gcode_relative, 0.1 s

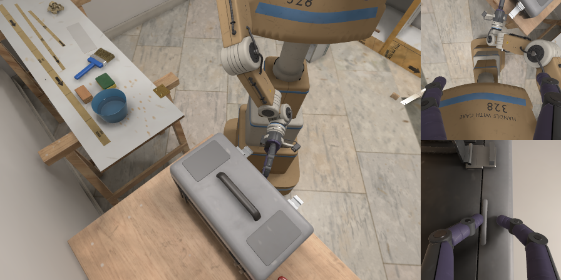R 526 -124 141, 97 -23 -1, 1 -1 100, 18, tips 0 -19 147, 0 16 146. L 280 -50 565, 0 0 -100, 0 -100 0, 126, tips 0 75 146, 0 -74 147. Camera 845 -266 894, -50 -4 -87, -7 100 0

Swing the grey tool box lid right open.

T1 G91 G1 X1.3 Y-1.6 Z9.9 A0.0 B0.0 C0.0 S15.7
